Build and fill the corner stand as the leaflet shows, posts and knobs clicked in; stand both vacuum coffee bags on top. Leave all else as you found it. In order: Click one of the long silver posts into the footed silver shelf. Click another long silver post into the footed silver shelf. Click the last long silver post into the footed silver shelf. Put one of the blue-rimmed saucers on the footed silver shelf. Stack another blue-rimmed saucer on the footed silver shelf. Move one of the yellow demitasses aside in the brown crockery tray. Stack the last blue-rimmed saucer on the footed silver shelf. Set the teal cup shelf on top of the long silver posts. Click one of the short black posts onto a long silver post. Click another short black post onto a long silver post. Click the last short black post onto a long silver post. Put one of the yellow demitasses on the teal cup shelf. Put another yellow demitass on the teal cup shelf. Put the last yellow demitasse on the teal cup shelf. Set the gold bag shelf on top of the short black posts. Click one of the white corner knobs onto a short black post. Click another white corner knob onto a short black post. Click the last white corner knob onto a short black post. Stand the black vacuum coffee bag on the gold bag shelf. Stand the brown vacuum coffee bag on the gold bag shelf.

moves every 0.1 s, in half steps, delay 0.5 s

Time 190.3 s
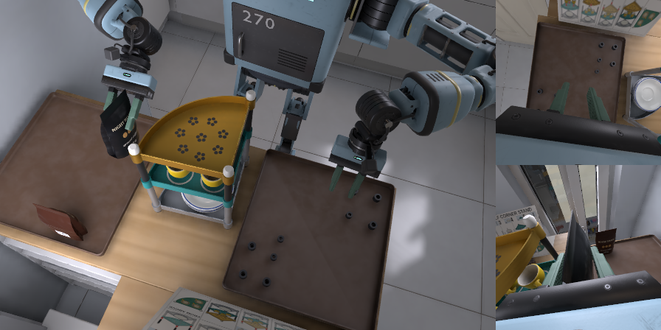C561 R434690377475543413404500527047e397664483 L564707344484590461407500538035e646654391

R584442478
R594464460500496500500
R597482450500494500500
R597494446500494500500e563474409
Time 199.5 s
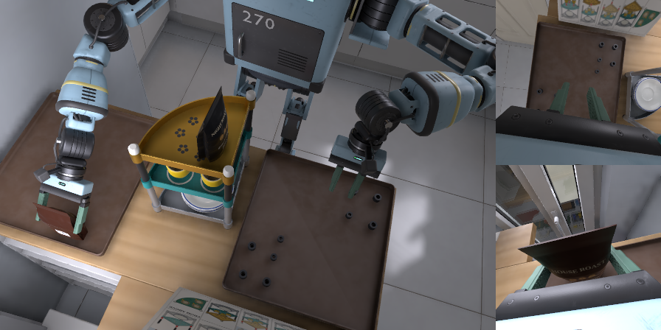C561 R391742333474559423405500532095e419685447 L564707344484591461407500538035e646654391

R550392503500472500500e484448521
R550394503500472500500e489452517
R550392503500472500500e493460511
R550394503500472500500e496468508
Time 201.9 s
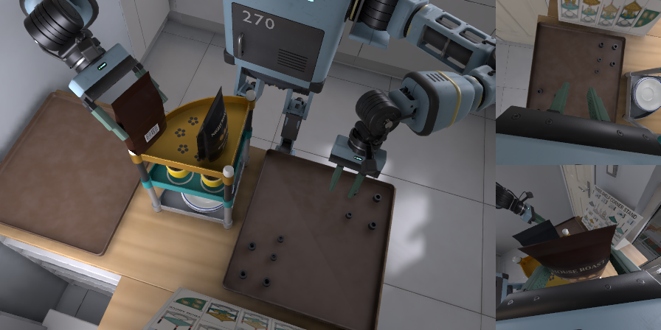C561 R462654357567559454444499417095e414651452 L564707344484590461407500538035e646654391

R504544505
R500536500
R500528500
R500516500
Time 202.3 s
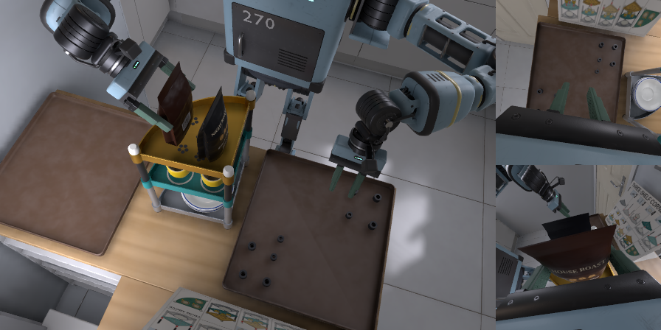C561 R476660366576559472466499406095e414655451 L564707344484590461407500538035e646654391

hold
hold
hold
R500502500500500500515
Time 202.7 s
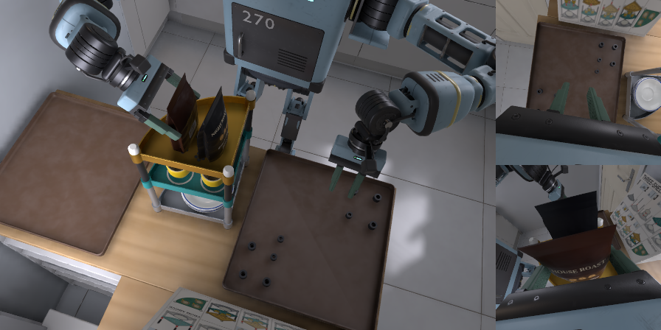C561 R478669367577559475469499405095e413660451 L564707344484590461407500538035e646654391

hold
R500502500
hold
R487490505
R462472512e487482517
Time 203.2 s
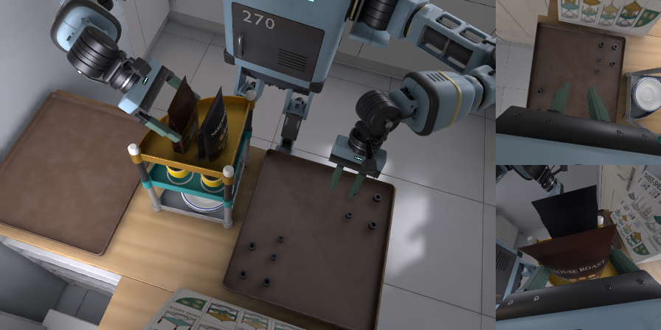C561 R478670367577559475469500405095e413662451 L564707344484590461407500538035e646654391

R441456519e484476525
R433452526e482480528
R427460539e476488540
R424482555e467500557
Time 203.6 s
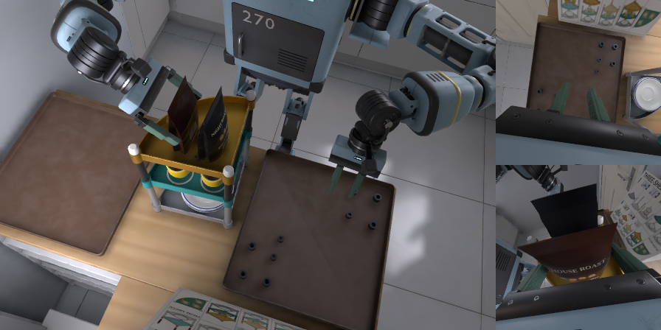C561 R478671367577559475469500405110e413662451 L564707344484590461407500538035e646654391

R427494563
R438500557
R461500538500500500500
R484500514
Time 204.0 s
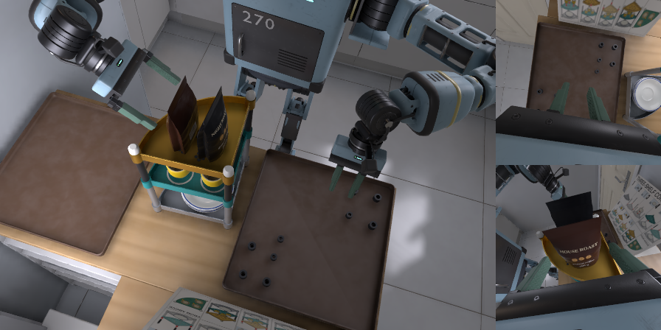C561 R465662372577559474469499405110e410658456 L564706344484590461407500538035e646654391

hold
R502500499
hold
hold
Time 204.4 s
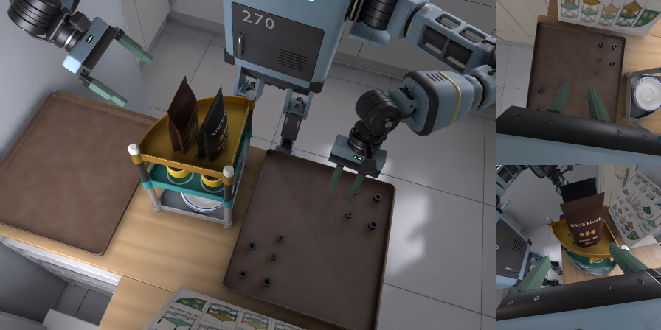C561 R451660384577559474469499405110e403659468 L564707344484590461407500538035e646654391

hold
hold
hold
hold
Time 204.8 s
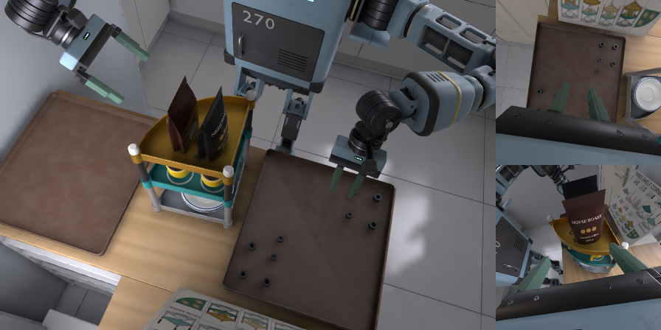C561 R450660385577559474469499405110e402659470 L564707344484590461407500538035e646654391

hold
hold
hold
hold
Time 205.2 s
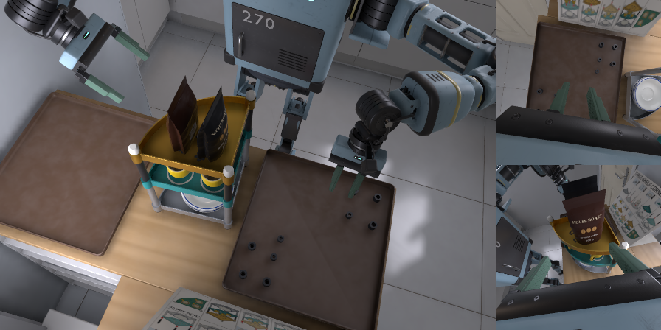C561 R450660385577559474469499405110e402659470 L564707344484590461407500538035e646654391

hold
hold
hold
hold
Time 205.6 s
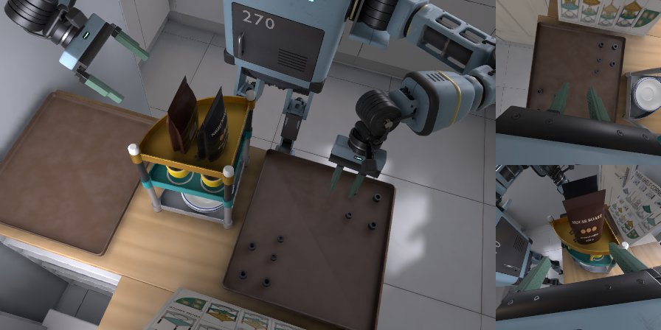C561 R450660385577559474469499405110e402659470 L564707344484590461407500538035e646654391

done
